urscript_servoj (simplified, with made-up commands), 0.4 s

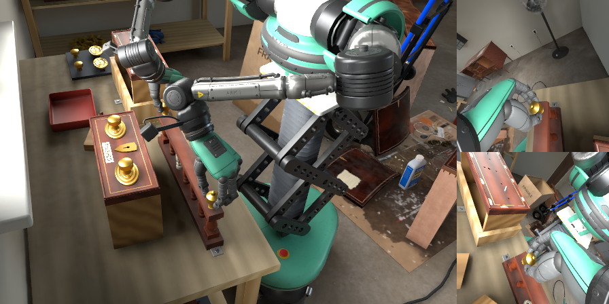R joints 107 14 -106 75 123 -111 -145, 443 -59 144, 0 0 -100, -90 -43 0, 21, tips 15 28 124, 24 65 126, 6 63 125, -10 43 56, -22 42 51. L joints 116 40 -117 92 87 -108 152, 508 284 142, 0 1 -100, 28 -96 0, 21, tips 16 -26 124, 24 -63 126, 7 -63 126, -10 -42 57, -22 -41 51. Torso joints 234. Camera 838 775 773, -45 -61 -65, -83 55 6
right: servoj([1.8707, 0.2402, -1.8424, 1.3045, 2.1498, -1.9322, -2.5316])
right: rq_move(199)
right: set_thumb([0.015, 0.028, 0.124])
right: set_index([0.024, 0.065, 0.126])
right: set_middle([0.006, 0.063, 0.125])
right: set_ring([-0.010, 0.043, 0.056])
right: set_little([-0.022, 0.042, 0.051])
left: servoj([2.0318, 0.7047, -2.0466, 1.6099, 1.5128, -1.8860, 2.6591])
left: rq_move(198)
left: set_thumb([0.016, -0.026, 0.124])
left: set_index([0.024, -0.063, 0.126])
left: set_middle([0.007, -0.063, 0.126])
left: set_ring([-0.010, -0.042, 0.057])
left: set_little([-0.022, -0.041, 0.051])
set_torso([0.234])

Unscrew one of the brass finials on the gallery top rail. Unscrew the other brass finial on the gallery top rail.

right: servoj([1.8532, 0.3076, -1.8327, 1.3011, 2.2485, -1.8283, -2.2783])
right: rq_move(190)
right: set_thumb([0.015, 0.027, 0.124])
right: set_index([0.024, 0.067, 0.126])
right: set_middle([0.006, 0.066, 0.125])
right: set_ring([-0.011, 0.044, 0.055])
right: set_little([-0.021, 0.042, 0.051])
left: servoj([2.0728, 0.7853, -2.0740, 1.7702, 1.3552, -1.7775, 2.4223])
left: rq_move(192)
left: set_thumb([0.016, -0.025, 0.124])
left: set_index([0.024, -0.064, 0.126])
left: set_middle([0.007, -0.064, 0.126])
left: set_ring([-0.011, -0.042, 0.056])
left: set_little([-0.021, -0.040, 0.052])
set_torso([0.236])
